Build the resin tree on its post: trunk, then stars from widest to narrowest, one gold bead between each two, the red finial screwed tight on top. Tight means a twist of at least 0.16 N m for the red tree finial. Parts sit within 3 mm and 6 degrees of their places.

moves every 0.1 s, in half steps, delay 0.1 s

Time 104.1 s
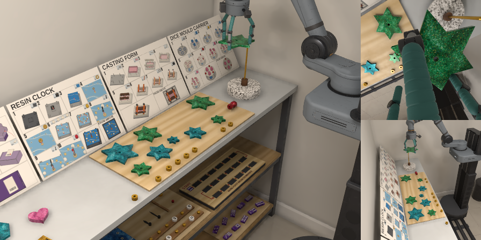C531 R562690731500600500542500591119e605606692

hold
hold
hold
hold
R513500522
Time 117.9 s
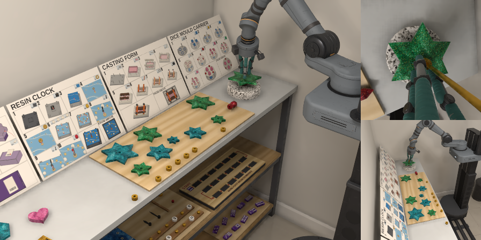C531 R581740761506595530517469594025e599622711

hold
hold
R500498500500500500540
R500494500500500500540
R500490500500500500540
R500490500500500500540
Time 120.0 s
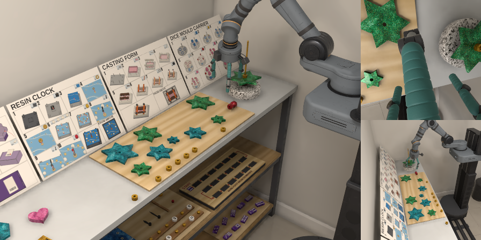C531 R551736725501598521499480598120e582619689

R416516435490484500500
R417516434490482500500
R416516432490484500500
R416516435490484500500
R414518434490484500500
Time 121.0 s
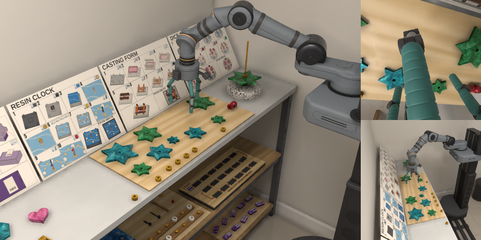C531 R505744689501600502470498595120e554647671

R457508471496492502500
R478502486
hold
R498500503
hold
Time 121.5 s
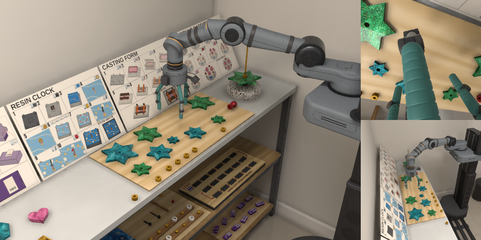C531 R498746684500600500465500594120e551653669

hold
hold
B500506500
B500516500
B500528500
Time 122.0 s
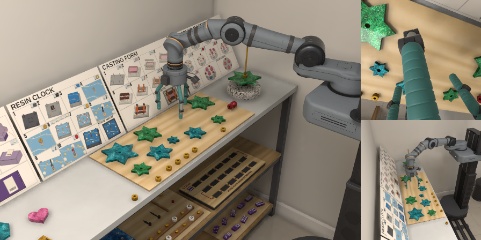C531 R496745682500600500466500594120e550653667

B500539500
B500548500
B500555500
B500561500
B500565501
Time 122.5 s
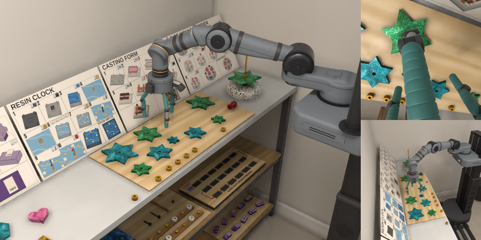C531 R479746661500600500465500594120e533653646

B500566501
B500565500
B500562500
B500558500
B500551500
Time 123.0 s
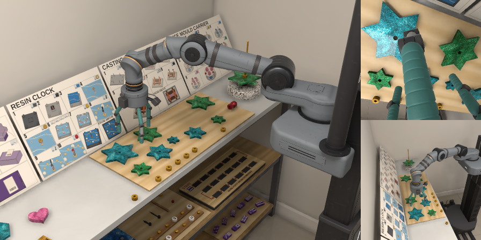C531 R456746634500600500465500594120e511653619

R500500500 B500543500
B501533500
B501522500
B499510500
hold
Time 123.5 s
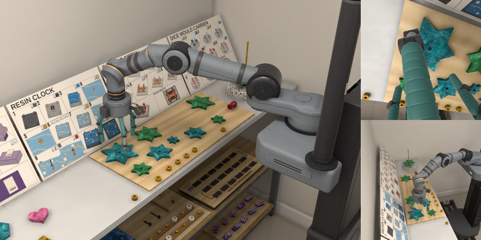C531 R446746621500600500465500594120e500653607

hold
hold
hold
hold
hold
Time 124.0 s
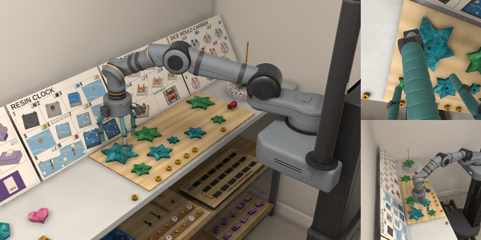C531 R446746622500600500465500594120e501653607

hold
hold
hold
R500520500
R500542503
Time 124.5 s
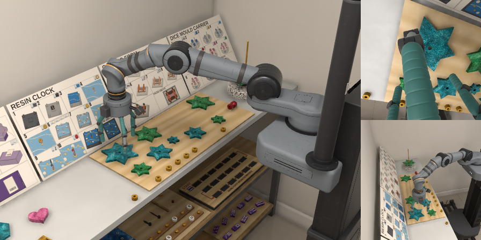C531 R447747622500600500465500594120e500654607

R500558503
R499562504
R499550502
R499534502
R498522499
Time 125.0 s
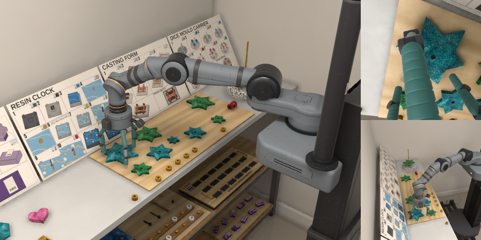C531 R447761623500600500465500594120e499665608

R500516500
R500510500
R500504500
hold
hold
R500500500500502500484
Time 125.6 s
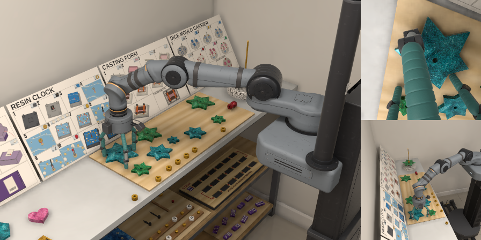C531 R447763622500600500465500594120e499666607

R500500500500504500500
hold
hold
hold
R500496500
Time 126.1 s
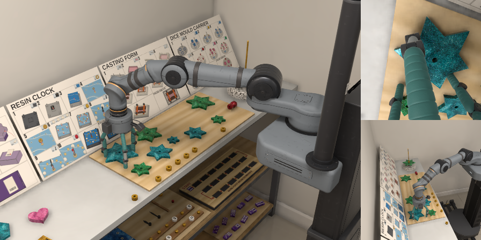C531 R447763623500600500467500594109e499666607

R503476502500498500500
R510452510500498500506
R533436529500502500500
R554432548500506500500
R565432556498506499500
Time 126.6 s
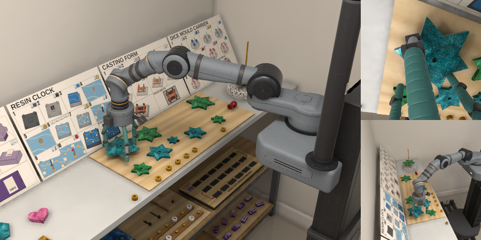C531 R451753627499600501467499594108e503650612

R567434557498506499500
R567436560500508497500
R567438560500508497500
R569438561500506497500
R569440561500506497500
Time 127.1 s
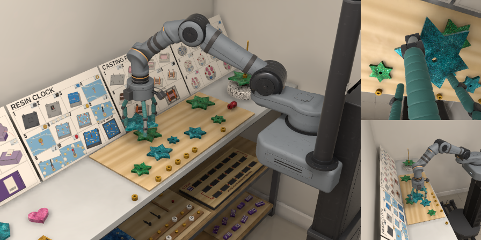C531 R469735642499600500473500596108e518630622

R569440561500508497500
R567442560500508497500
R566442562500506497500
R568442563500506500500
R569442564500508500500
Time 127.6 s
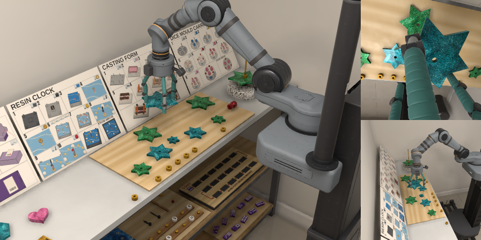C531 R488719659500600500479500598108e534618630

R568442563500508497500
R566442562500506497500
R566442562501506498500
R568444563501508498500
R569444564500508500500
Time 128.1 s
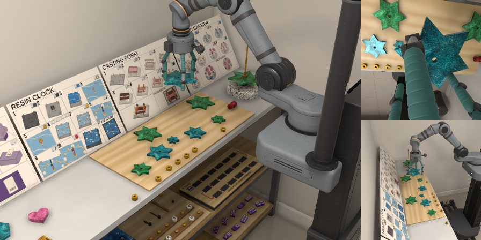C531 R507703675500600500486500599108e549612636

R566446562500506500500
R563448557500506500500
R548460543
R531474528501504498500
R516488515
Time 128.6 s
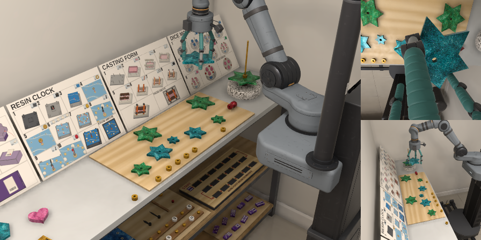C531 R523690689499600500491500600108e558610642

R504496505
hold
hold
hold
B500499500
B500498500
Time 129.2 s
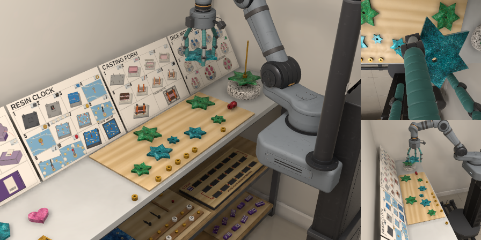C531 R524689691500600500492500600108e559611643

B500496500
B500494500
B500493500
B500492500
B500491500
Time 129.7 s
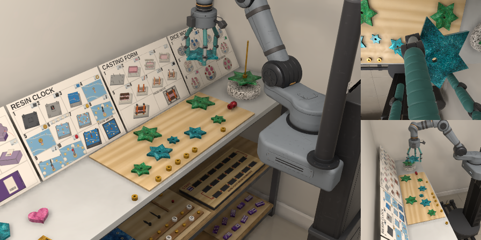C531 R526690693500600500492500600108e561610645

B500491500
B500490500
B500490500
B500490501
B500490501
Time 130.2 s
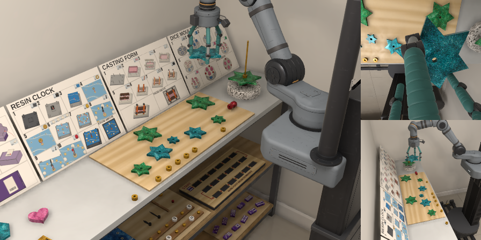C531 R529690697500600500492500600108e564610649

B500490500
B500491500
B500493500
B500494500
B500496500
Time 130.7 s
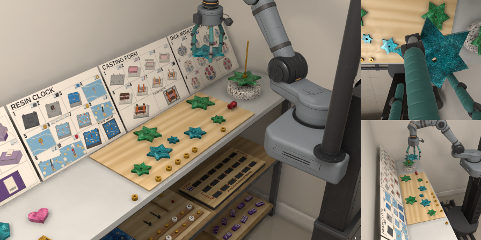C531 R532690701500600500492500600108e567611653

B500497500
hold
hold
B500498500
B500496500
